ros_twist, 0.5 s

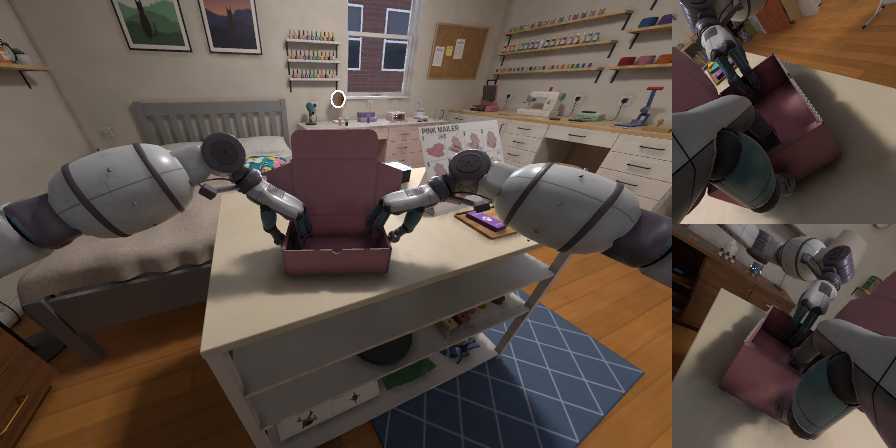R 759 -111 841, -2 34 -94, -4 94 34, 3, tips 22 49 150, 31 72 154, 5 73 153. L 744 132 835, 1 -1 -100, -4 100 -1, 3, tips 22 -50 150, 29 -73 153, 6 -74 153. Base. Head 1 32. Camera 284 1 1183, 85 2 -53, 2 -100 0

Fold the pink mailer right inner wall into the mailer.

right_twist: {linear: {x: -0.001, y: 0.007, z: -0.018}, angular: {x: -0.51, y: -0.02, z: -0.01}}
right_gripper: {position: 0.000}
right_thumb: {thumb_x: 0.000, thumb_y: 0.000, thumb_z: 0.000}
right_index: {index_x: 0.001, index_y: -0.002, index_z: -0.002}
right_middle: {middle_x: 0.001, middle_y: 0.005, middle_z: 0.002}
left_twist: {linear: {x: 0.000, y: 0.000, z: 0.000}, angular: {x: 0.00, y: 0.00, z: 0.00}}
left_gripper: {position: 0.000}
left_thumb: {thumb_x: 0.000, thumb_y: 0.000, thumb_z: 0.000}
left_index: {index_x: 0.000, index_y: 0.000, index_z: 0.000}
left_middle: {middle_x: 0.000, middle_y: 0.000, middle_z: 0.000}
cmd_vel: {linear: {x: 0.000, y: 0.000}, angular: {z: 0.000}}
head: {pan: 0.00, tilt: 0.00}
